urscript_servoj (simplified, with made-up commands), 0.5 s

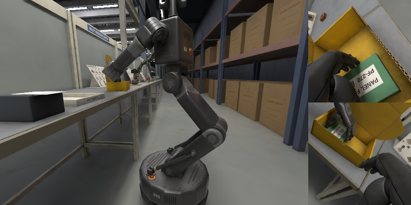R joints 41 64 -31 127 71 -76 15, 403 -235 981, 0 0 -100, 82 57 0, 96, tips 15 -10 124, 21 102 126, 4 104 125, -13 104 122, -27 102 103. L joints 50 16 -50 83 52 -68 -10, 529 1 841, 0 0 -100, -56 83 0, 96, tips 16 8 124, 21 -103 125, 3 -103 126, -13 -104 121, -27 -100 104. Torso joints 300. Base. Camera -385 907 938, 51 -84 -18, -86 -51 -2
right: servoj([0.7236, 1.1119, -0.5329, 2.2213, 1.2336, -1.3222, 0.2652])
right: rq_move(0)
right: set_thumb([0.015, -0.010, 0.124])
right: set_index([0.021, 0.102, 0.126])
right: set_middle([0.004, 0.104, 0.125])
right: set_ring([-0.013, 0.104, 0.122])
right: set_little([-0.027, 0.102, 0.103])
left: servoj([0.8716, 0.2834, -0.8754, 1.4468, 0.9003, -1.1857, -0.1804])
left: rq_move(1)
left: set_thumb([0.016, 0.008, 0.124])
left: set_index([0.021, -0.103, 0.125])
left: set_middle([0.003, -0.103, 0.126])
left: set_ring([-0.013, -0.104, 0.121])
left: set_little([-0.027, -0.100, 0.104])
set_torso([0.300])
set_base([0.000, 0.000, 0.0000])

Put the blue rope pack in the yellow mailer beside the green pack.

right: rq_move(1)
right: set_index([0.021, 0.103, 0.125])
right: set_middle([0.004, 0.103, 0.125])
right: set_little([-0.028, 0.103, 0.103])
left: servoj([0.9630, 0.2869, -0.8392, 1.5218, 0.9428, -1.3176, -0.1148])
left: rq_move(0)
left: set_thumb([0.016, 0.010, 0.124])
left: set_index([0.021, -0.104, 0.124])
left: set_middle([0.004, -0.104, 0.125])
left: set_ring([-0.013, -0.105, 0.121])
left: set_little([-0.028, -0.104, 0.103])
set_base([0.000, 0.000, -0.0003])
